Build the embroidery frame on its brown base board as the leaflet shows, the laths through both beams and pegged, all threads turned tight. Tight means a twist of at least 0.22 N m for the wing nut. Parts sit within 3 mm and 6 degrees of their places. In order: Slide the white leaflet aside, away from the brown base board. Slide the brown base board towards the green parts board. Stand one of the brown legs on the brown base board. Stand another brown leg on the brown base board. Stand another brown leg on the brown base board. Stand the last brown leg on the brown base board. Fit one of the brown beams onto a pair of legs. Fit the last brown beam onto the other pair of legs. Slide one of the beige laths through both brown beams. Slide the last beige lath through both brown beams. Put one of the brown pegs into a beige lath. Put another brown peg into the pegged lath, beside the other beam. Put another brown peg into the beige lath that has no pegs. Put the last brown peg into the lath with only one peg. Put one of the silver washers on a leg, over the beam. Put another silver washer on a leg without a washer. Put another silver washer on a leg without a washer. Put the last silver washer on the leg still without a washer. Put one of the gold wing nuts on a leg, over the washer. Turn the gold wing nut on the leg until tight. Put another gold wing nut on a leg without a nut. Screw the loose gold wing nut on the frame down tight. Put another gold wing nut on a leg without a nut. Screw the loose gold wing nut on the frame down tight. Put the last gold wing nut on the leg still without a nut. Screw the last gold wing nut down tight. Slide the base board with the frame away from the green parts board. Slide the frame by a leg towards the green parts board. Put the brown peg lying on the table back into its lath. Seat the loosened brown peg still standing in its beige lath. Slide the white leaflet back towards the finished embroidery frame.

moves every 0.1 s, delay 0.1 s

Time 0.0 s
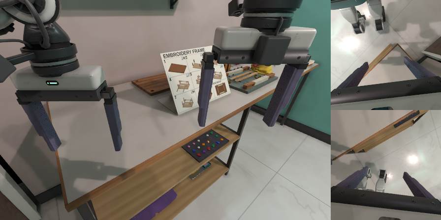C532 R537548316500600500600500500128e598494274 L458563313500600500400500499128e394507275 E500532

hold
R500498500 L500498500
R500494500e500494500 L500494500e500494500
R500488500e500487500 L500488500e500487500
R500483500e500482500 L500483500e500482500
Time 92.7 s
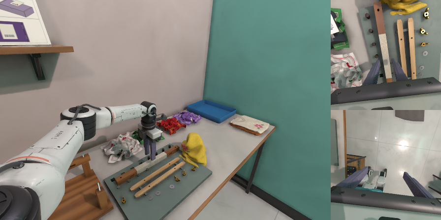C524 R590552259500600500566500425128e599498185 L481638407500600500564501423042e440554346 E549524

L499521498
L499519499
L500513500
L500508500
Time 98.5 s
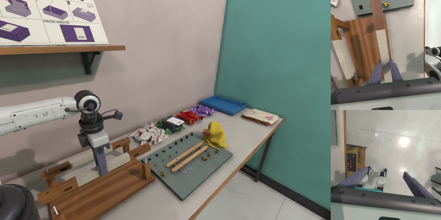C524 R590553259500600500566500425128e599498185 L444608356500600500565500424026e388541306 E549524

hold
L500500500
L500503500
L500507500
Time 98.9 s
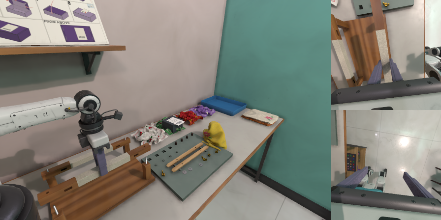C524 R590553259500600500566500425128e599498185 L444609356500600500565500424026e388541306 E549524

L501508500
L501507500
hold
hold
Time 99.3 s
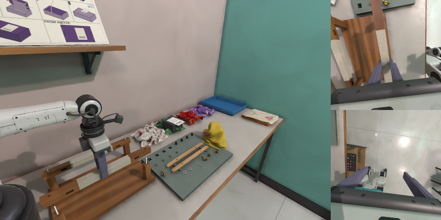C524 R590553259500600500566500425128e599498185 L444612356500600500565500424026e389541306 E549524

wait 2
L501503501
L501506501
L501506501
L501505500
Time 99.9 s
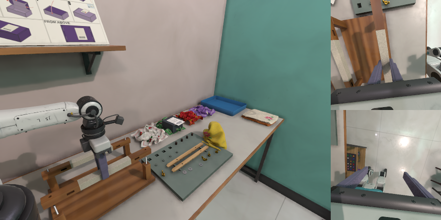C524 R590553259500600500566500425128e599498185 L444613357500600500565500424026e389541306 E549524

L500503500
hold
hold
hold
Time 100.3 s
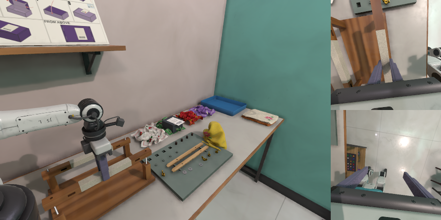C524 R590553259500600500566500425128e599498185 L444615357500600500565500424026e389541307 E549524

L500500500500499500500
L500501500
hold
L501500499
hold
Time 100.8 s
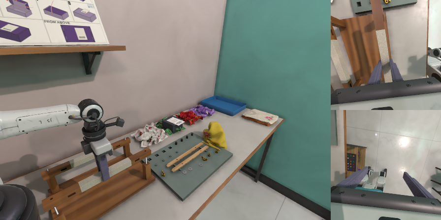C524 R590553259500600500566500425128e599498185 L444615357500600500565500424026e389541307 E549524

hold
L500500500
L499502501
L499504501
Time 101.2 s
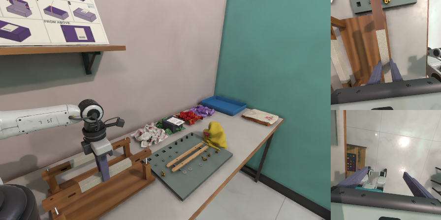C524 R590553259500600500566500425128e599498185 L444615357500600500565500424026e389541307 E549524

L500504500
L500504499
L499506499
L499506499
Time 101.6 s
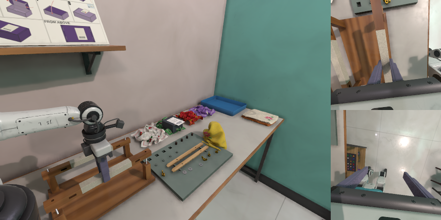C524 R590553259500600500566500425128e599498185 L444617357501600501566500424026e389541306 E549524

L500506500
L500506500
L500505500
L500505499
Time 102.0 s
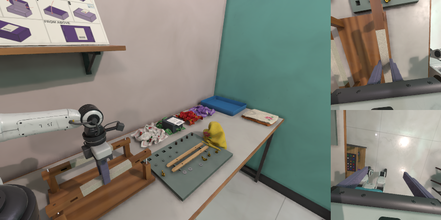C524 R590553259500600500566500425128e599498185 L444619357501600500566500425026e389541307 E549524

L500507499
L500499501
L500499501499500500500
L501499501500500500500
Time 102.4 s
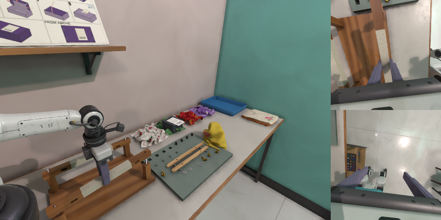C524 R590553259500600500566500425128e599498185 L444620357500600500566500424026e389540307 E549524

hold
hold
hold
L500498500
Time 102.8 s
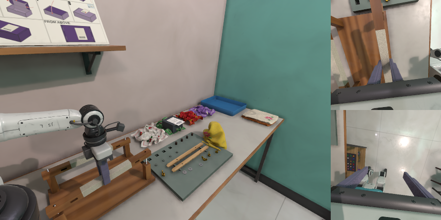C524 R590553259500600500566500425128e599498185 L444620357500600500566500425026e389540307 E549524

L500497500
L501497500500501500500
hold
L500499500500500500500
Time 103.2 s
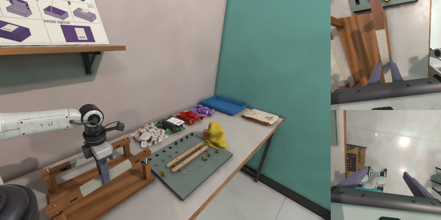C524 R590553259500600500566500425128e599498185 L444619357500600500565500424026e389540307 E549524

hold
hold
L500501500
L500503500
L501504500
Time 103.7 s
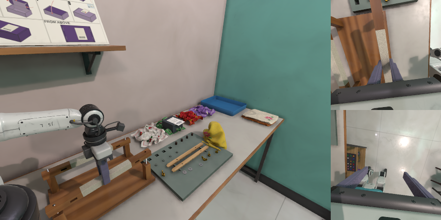C524 R590553259500600500566500425128e599498185 L444620357500600500565500424026e389540307 E549524

L500505500
L500505501
L500505500
L501504500
